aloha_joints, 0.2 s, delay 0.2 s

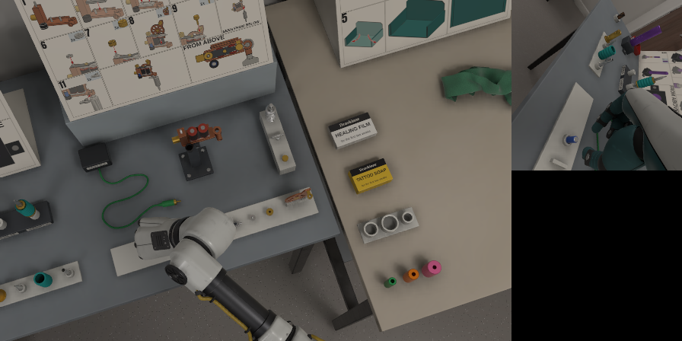R joints 9 14 95 34 -69 -59, 500 -265 67, 25 -18 -95, 60 80 0, 11, tips 15 29 124, 15 66 125, 7 44 74, -10 40 66, -21 39 60. Torso joints 451. Base. Camera 200 -209 1327, 19 -22 -96, -75 -66 0
[0.165, 0.241, 1.662, 0.596, -1.201, -1.028, 0.11, 0.015, 0.029, 0.124, 0.015, 0.066, 0.125, 0.007, 0.044, 0.074, -0.010, 0.040, 0.066, -0.021, 0.039, 0.060, 0.451, 0.000, 0.000, 0.000]

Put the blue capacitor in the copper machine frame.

[0.168, 0.230, 1.633, 0.599, -1.187, -1.061, 0.11, 0.015, 0.030, 0.124, 0.015, 0.065, 0.125, 0.007, 0.044, 0.074, -0.010, 0.040, 0.065, -0.021, 0.039, 0.060, 0.451, 0.000, 0.000, 0.000]
